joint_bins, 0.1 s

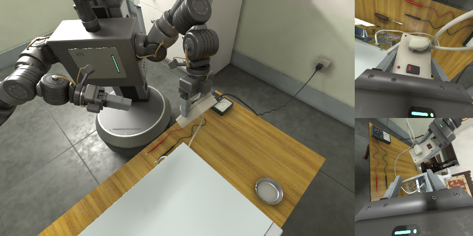R joints 92 5 -61 104 -53 -1 -146, 428 199 333, -3 91 -41, 39 39 84, 66. L joints 0 143 6 118 -45 40 -166, 421 423 309, 23 -8 -97, -72 66 -22, 84. Torso joints 285. Camera 821 406 801, -58 -6 -81, -3 100 -6

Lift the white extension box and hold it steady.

134 120 124 123 129 122 120 146 127 127 137 128 123 126 127 171 128
